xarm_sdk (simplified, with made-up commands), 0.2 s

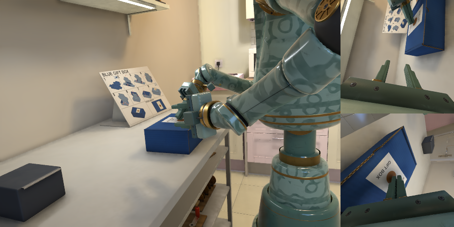R 400 77 955, 28 71 -64, 21 61 77, 2. L 305 282 1007, 90 -42 -13, -12 5 -99, 40. Base. Camera -21 945 1173, 46 -86 -21, -89 -45 -8
right.set_servo_cartesian([400.0, 77.1, 955.2, 130.0, 1.0, 159.4])
right.set_gripper_position(14)
left.set_servo_cartesian([305.3, 281.6, 1007.1, -97.5, -0.3, -115.0])
left.set_gripper_position(309)
base.move(0.0, 0.0, 0.0)

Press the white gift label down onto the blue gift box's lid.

right.set_servo_cartesian([376.7, 75.6, 961.4, 130.5, 0.8, 159.4])
right.set_gripper_position(46)
left.set_servo_cartesian([305.0, 281.4, 1007.3, -97.4, -0.2, -114.8])
base.move(0.0, 0.1, 0.0)
